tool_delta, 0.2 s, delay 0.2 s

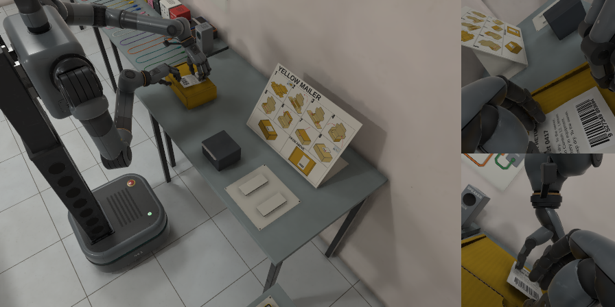R -247 1012 1201, 46 83 33, 67 -56 48, 21, tips 16 28 123, 25 65 124, 6 65 124, -14 65 121. L -141 1035 1262, 2 100 -3, -71 4 70, 38, tips 17 -20 124, 26 -74 125, 6 -74 125, -15 -74 121. Base. Camera 1125, 1 79 61, 100 -1 0

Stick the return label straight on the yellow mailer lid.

R429505487488498502515t500493500i501508500m500508500r500508500 L503501503501500501502t497502501i500500500m500500500r500500500 B500500500
